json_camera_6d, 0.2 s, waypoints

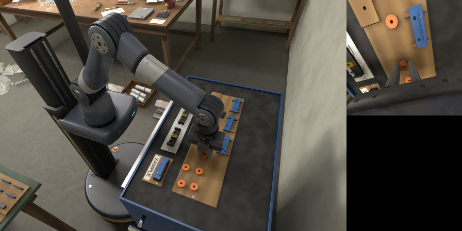R 113 135 742, 7 67 74, 92 24 -30, 25. Base. Camera 678, -7 -67 -74
{"arm": {"position": [0.113, 0.135, 0.742], "rotation": [0.374, -0.707, 0.600, 0.925, 0.238, -0.297], "gripper": 0.025}, "base": [0.000, 0.000, 0.000]}

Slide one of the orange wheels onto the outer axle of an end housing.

{"arm": {"position": [0.112, 0.114, 0.748], "rotation": [0.370, -0.706, 0.604, 0.927, 0.236, -0.291], "gripper": 0.014}, "base": [0.000, 0.000, 0.000]}
